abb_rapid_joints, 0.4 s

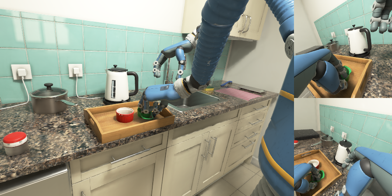R joints 164 36 -6 127 -129 -11 120, 610 -382 218, 9 32 -94, 97 -26 0, 106, tips 26 9 198, 37 141 200, 7 141 200, -22 142 194. L joints 110 -12 47 97 42 56 -30, 666 -225 40, 23 -31 -92, -97 -8 -22, 4, tips 26 -58 198, 41 -88 199, 11 -88 198, -19 -69 90. Torso joints 343. Camera 560 548 380, 16 -93 -32, -98 -19 7
T_ROB_R: MoveAbsJ [163.9,35.8,-5.8,127.0,-129.1,-11.1,119.9], vmax, fine, tool0;
T_ROB_R: g_MoveTo 105.6;
T_ROB_R: Set_thumb [26.3,9.2,198.2];
T_ROB_R: Set_index [37.2,140.6,199.8];
T_ROB_R: Set_middle [7.1,140.8,199.7];
T_ROB_R: Set_ring [-21.8,141.9,193.8];
T_ROB_L: MoveAbsJ [110.2,-12.2,47.0,97.1,41.7,56.3,-29.8], vmax, fine, tool0;
T_ROB_L: g_MoveTo 4.4;
T_ROB_L: Set_thumb [26.1,-58.0,197.9];
T_ROB_L: Set_index [41.0,-88.2,199.2];
T_ROB_L: Set_middle [11.0,-88.4,198.5];
T_ROB_L: Set_ring [-19.3,-69.2,89.6];
Set_torso [343.5];

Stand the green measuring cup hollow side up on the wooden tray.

T_ROB_R: MoveAbsJ [164.1,35.8,-5.8,127.1,-129.2,-11.2,119.9], vmax, fine, tool0;
T_ROB_R: g_MoveTo 106.0;
T_ROB_R: Set_thumb [26.4,9.3,198.2];
T_ROB_R: Set_index [37.1,140.8,199.8];
T_ROB_R: Set_middle [7.2,141.4,199.7];
T_ROB_R: Set_ring [-21.8,142.1,193.8];
T_ROB_L: MoveAbsJ [112.3,-11.7,48.0,98.1,43.6,55.9,-30.9], vmax, fine, tool0;
T_ROB_L: g_MoveTo 29.0;
T_ROB_L: Set_thumb [26.1,-43.6,197.8];
T_ROB_L: Set_index [41.0,-105.1,200.1];
T_ROB_L: Set_middle [11.2,-104.8,199.4];
T_ROB_L: Set_ring [-19.3,-67.2,97.6];
